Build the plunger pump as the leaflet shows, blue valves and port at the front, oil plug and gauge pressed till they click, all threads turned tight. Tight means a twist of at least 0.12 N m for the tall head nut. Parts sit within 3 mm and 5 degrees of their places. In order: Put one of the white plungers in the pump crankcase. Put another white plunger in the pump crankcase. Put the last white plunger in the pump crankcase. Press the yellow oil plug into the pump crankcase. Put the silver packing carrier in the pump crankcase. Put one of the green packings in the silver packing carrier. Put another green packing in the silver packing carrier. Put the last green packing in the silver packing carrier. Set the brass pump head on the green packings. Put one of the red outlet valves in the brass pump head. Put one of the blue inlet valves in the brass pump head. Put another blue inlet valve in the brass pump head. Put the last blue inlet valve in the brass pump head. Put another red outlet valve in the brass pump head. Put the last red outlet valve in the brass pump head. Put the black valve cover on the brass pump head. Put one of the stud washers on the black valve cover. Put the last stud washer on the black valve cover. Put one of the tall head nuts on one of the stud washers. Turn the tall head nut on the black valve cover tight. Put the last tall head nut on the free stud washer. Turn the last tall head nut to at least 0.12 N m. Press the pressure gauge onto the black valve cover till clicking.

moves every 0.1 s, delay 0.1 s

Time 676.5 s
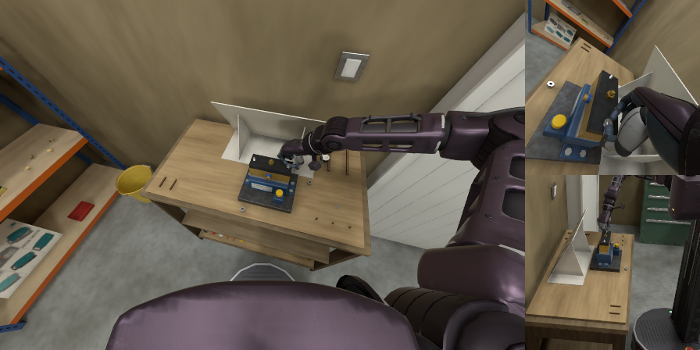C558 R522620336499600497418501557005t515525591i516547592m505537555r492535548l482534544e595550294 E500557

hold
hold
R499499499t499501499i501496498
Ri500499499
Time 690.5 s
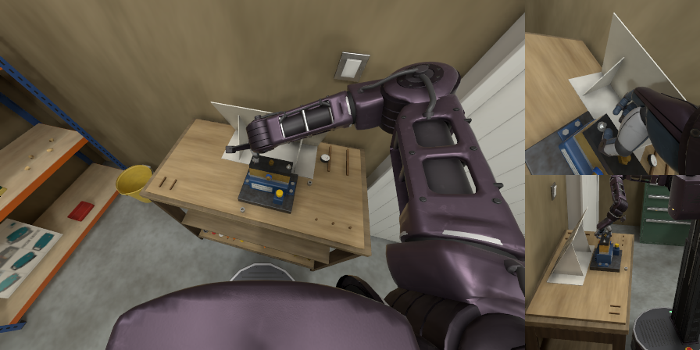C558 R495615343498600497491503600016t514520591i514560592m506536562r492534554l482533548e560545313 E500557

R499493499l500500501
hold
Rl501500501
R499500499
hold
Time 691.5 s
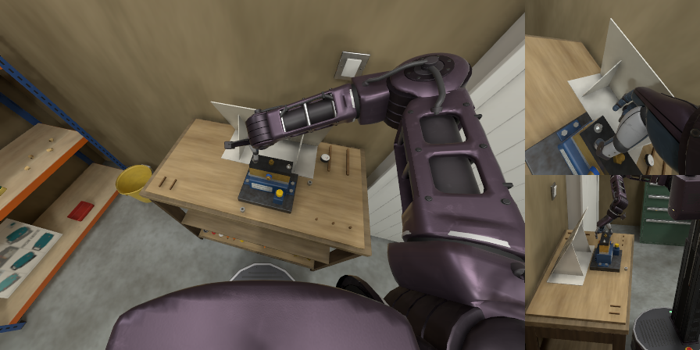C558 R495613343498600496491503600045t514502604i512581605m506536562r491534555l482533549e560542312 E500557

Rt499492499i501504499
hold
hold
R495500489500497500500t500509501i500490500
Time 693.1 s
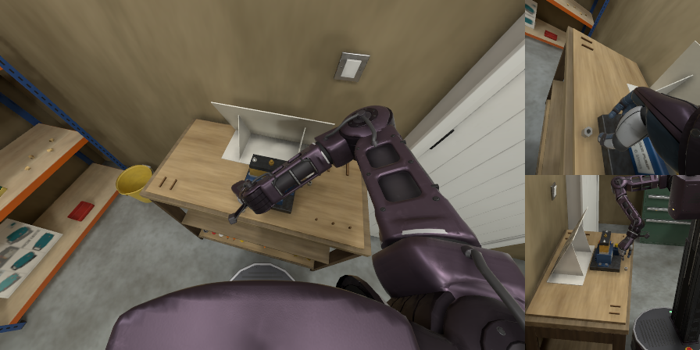C558 R483643313501600500442500581016t513518604i513557605m505536561r491534555l482532550e552564314 E500557

R498519496t500500501i500503501r500500501e502520495
R499511498500500500500
R499505500
hold
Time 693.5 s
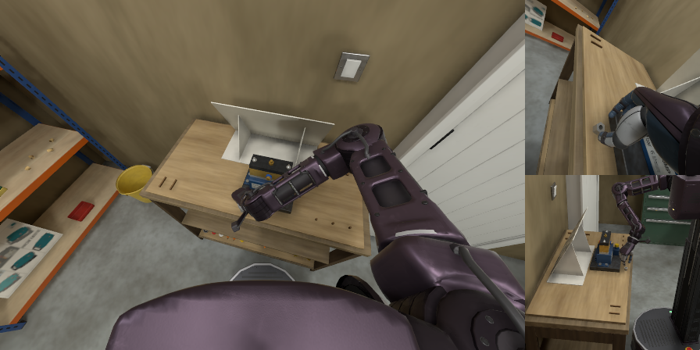C558 R482650312500600500439500579017t513518605i513559606m505536562r492534556l482533550e553573312 E500557

hold
hold
R500508499t500502500i500498500
R500516500500499500500
R500520500i499499500
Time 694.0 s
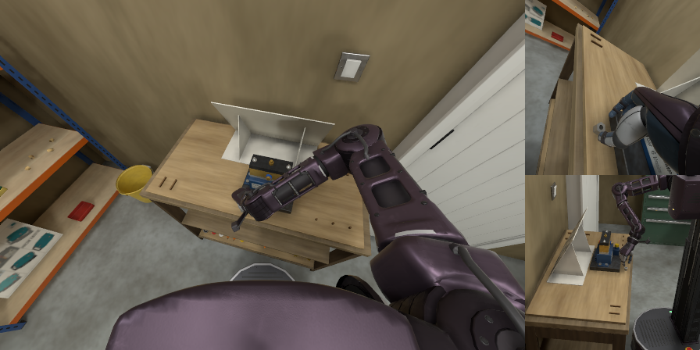C558 R482652312500600500439500579017t513519605i513559606m505536562r492534556l482533550e553574311 E500557

R500518499t499506500i499495500
R499511499i500494500
R499505499t500506500i501494500
Rt500506500i501493500
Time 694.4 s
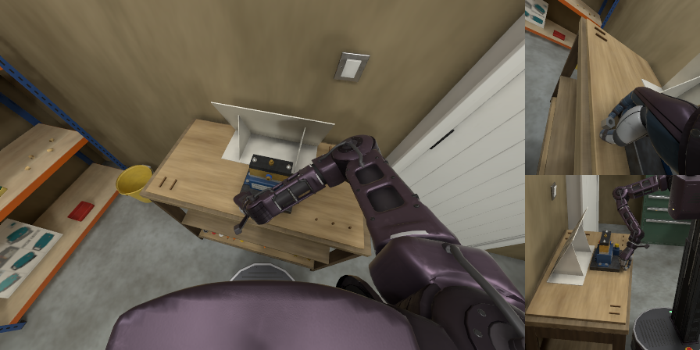C558 R482658312500600500438500579009t512524605i513555606m505536562r492534556l482533550e553579310 E500557

Rt500506500i500497500
Rt500504498i500495498
Rt501508497i501490497m500500498r500500498l500500498
Rt501511496i502487496m500500497l501500498
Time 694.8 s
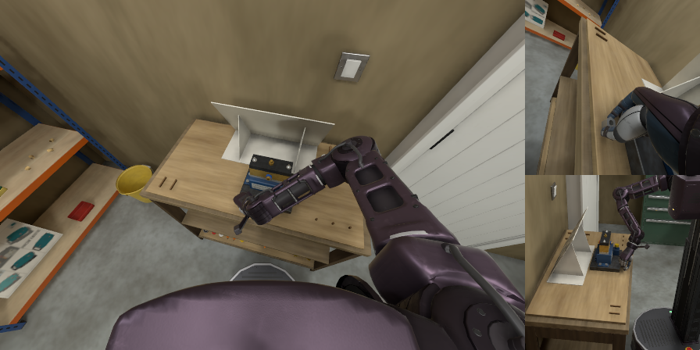C558 R482659312500600500438500579005t512527605i513553606m505536562r492534556l482533550e553579310 E500557

Ri502489496r500500497
Rt501512496i502488496m500500497l501500498
Rr500500498
Rm500500497r500500498l500500498
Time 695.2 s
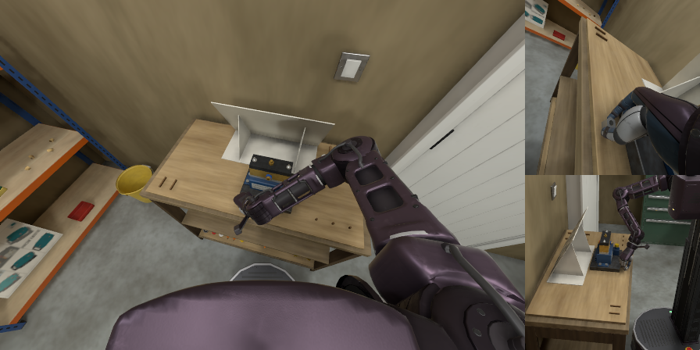C558 R482659312500600500438500579005t512527605i513551605m505536559r492534553l482533548e553579310 E500557

R499494500
R499485500m500500497r500500498l500500498
R504474502
R511465506500501500500t501511497m500500498r500500498l500501498
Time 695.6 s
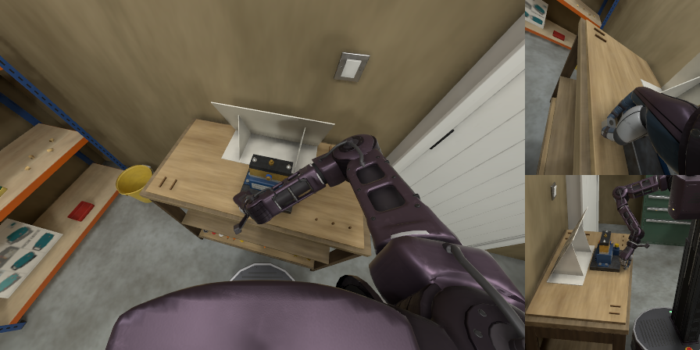C558 R482656312500600500438500579005t512527604i513551606m506537556r492534551l482533546e553578310 E500557

R518458510
R522455511500501500500
R525454513500501500500m500501499r500501499l500501499e528457498
R526456514e528453495
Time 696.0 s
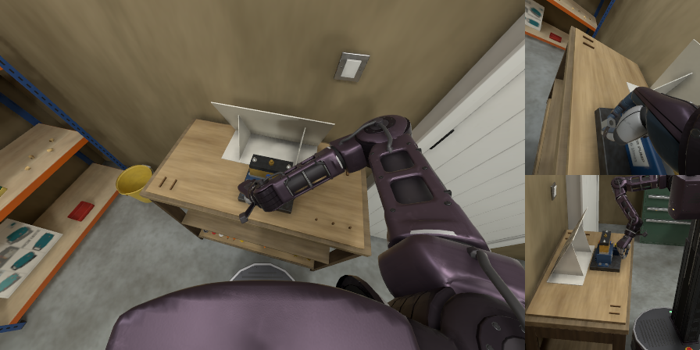C558 R489640316500600500439500580005t512527604i513551606m506537554r492534549l482534544e562565311 E500557

R530458516500501499500
R532460518
R535463519500501500500r500501499
R537467520500501500500
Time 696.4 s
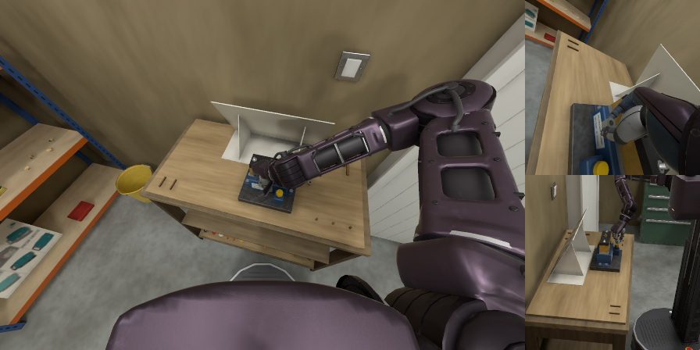C558 R501622323500600500440500580005t512527604i513551606m506538553r492535548l482535543e576547307 E500557

R537469520e533476473
R534471519500501499500e532485473
R528481516e524496479
R519495511500501500500
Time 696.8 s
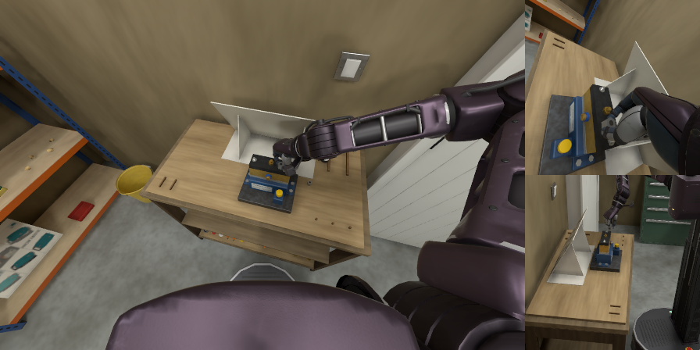C558 R518609332500600500442500581005t512527604i513551606m506538553r492535547l482535543e592537295 E500557

R510505506
R503509502
R500508500
R499507499
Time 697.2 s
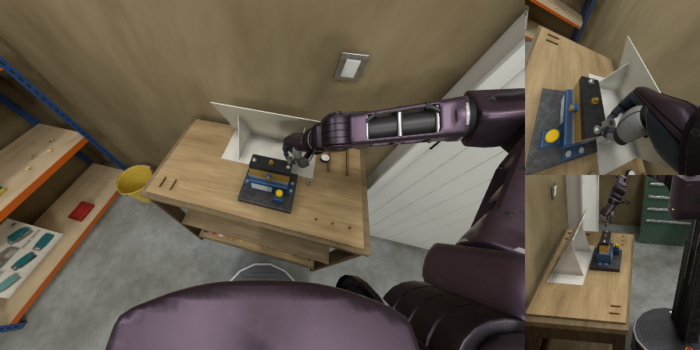C558 R522610334499600500442500582005t512527604i513551606m506538553r492535547l482535543e594539293 E500557

R499505499
R499503499
R499502499
hold
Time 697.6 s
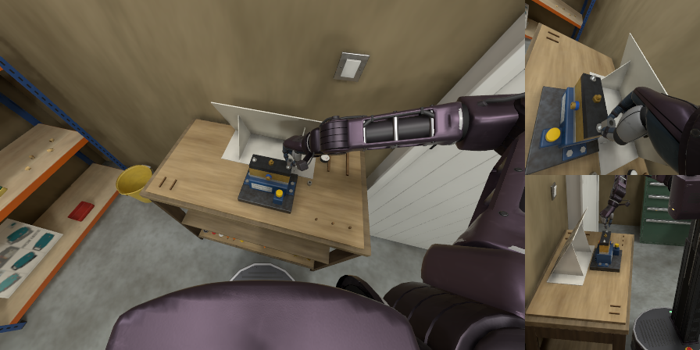C558 R522612334500600500442500582005t512527604i513551606m506538553r492535547l482535543e594541294 E500557

hold
hold
R499504500
R499507501501500500500
R499506501
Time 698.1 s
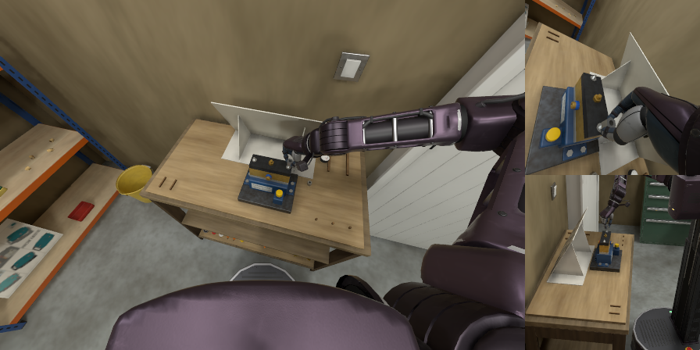C558 R522613334500600500442499582005t512527604i513551606m506538553r492535547l482535543e594541294 E500557

hold
R499502500
R499504499
R499505499
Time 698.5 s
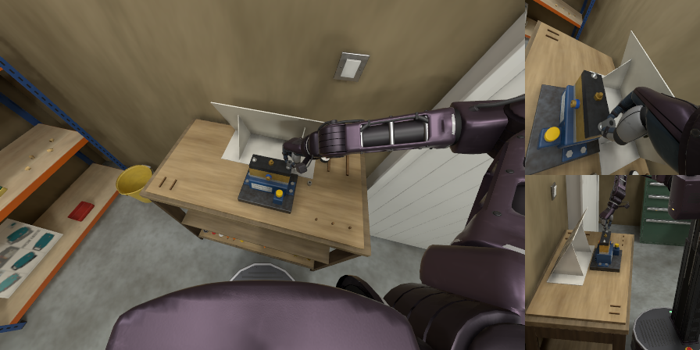C558 R522615335499600501442499582005t512527604i513551606m506538553r492535547l482535543e593543294 E500557

R499505499
hold
hold
R500502499500525499500t501512496i502487495r499501499e494509507
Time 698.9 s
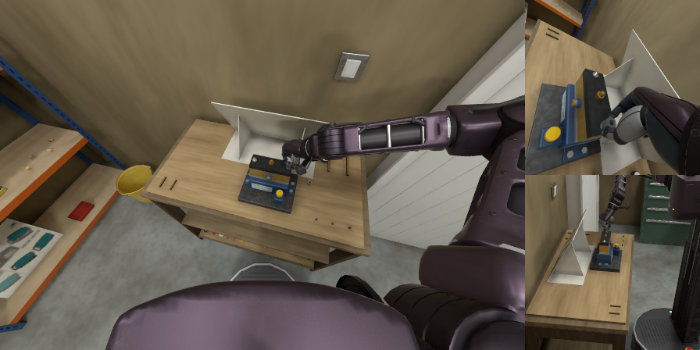C558 R522617335499600501442499582005t512527604i513552606m506538553r492535547l482535543e594544295 E500557

R500502500500549499500t501513496i502486495
R499502500500561500500e467510527
R499502499500562500500e447484534
R500502499500563499500e427457534
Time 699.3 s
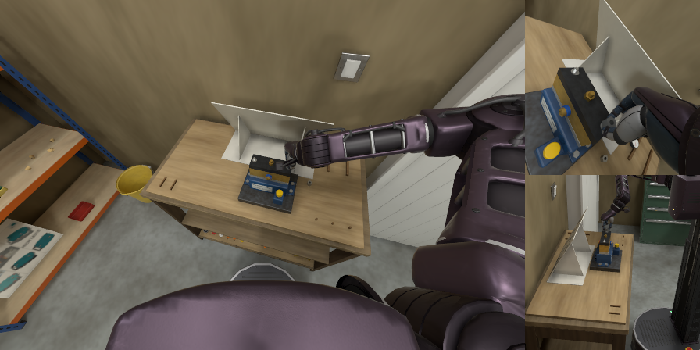C558 R522617335500600500503500600005t512527604i513552605m506538553r491536547l482535543e581545304 E500557

R501502500500563498500e418450526
R502501499500563498500e420457514
R502501499500559498500t502510497i502490497e435473506
R501501499500539499500t500504499i500497499
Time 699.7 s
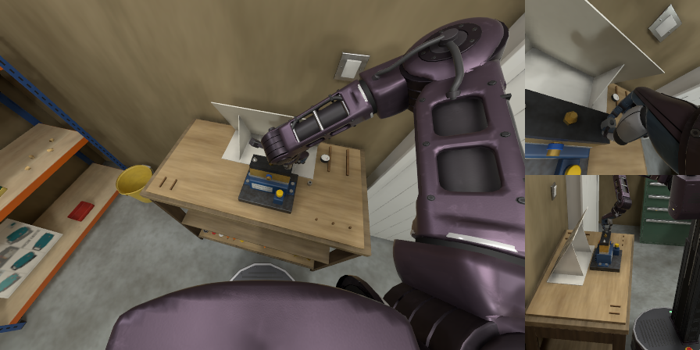C558 R523617335501600500572500570005t512527604i513551605m506538553r491536547l482535543e557531311 E500557

R501501499500517499500t500499500i500502500
Rt500497500i499503500
Rt500496500i499505500
Rt501493499i500509500m500500502r500499504l500500501
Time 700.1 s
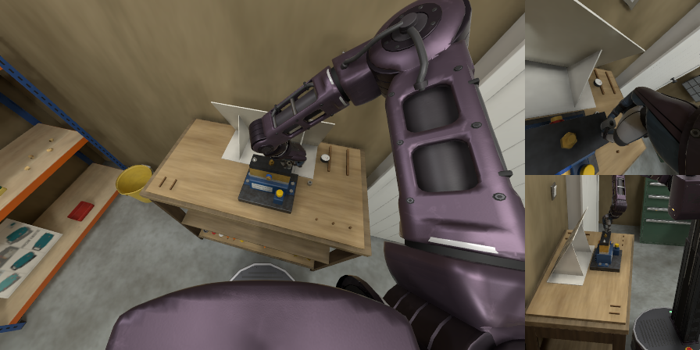C558 R523617335501600500591499541009t512524605i513553605m506538553r491536547l482535543e548528311 E500557

Rt501493499i500507500m500499506r500499503l501498505
Rt501496500m500500506r500498505l500499503
Rm500500505r500500503
Rt500501501m500500504r500501503l501499502
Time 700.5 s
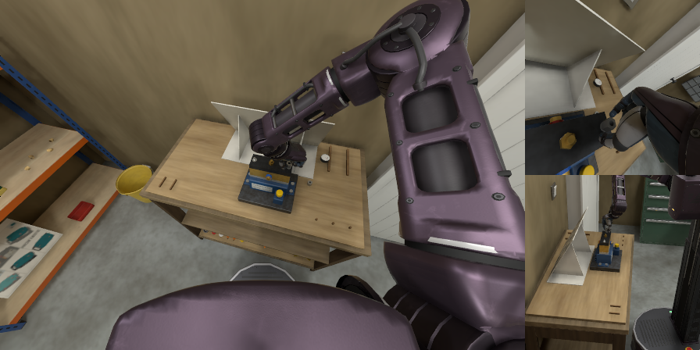C558 R523617335502600500591499541020t513517604i513561605m506537558r491535551l482533546e548528311 E500557

Rt500501500r500500502l501499503
Rr500500502
hold
Rr500500501l500500501
